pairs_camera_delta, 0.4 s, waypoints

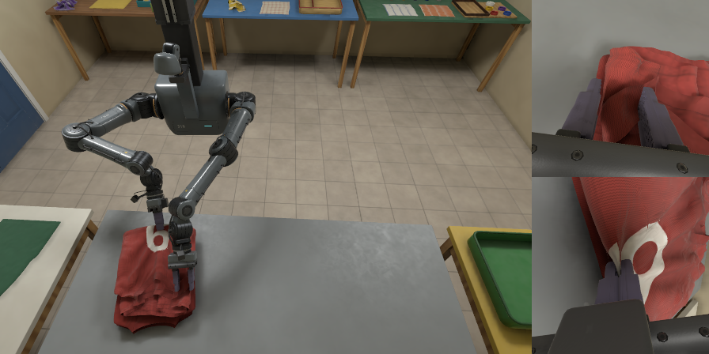R -439 208 1227, 15 99 8, 10 6 -99, 4. L -296 399 1069, 7 100 -4, -100 7 -5, 42. Base. Camera 1937, 0 -65 -76

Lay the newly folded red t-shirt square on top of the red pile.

R: position x=+0 y=+0 z=+0 rotation rx=+0.9 ry=-0.2 rz=+0.1 grip=-2 | L: position x=+0 y=-1 z=+0 rotation rx=+0.2 ry=-0.3 rz=+0.3 grip=-6
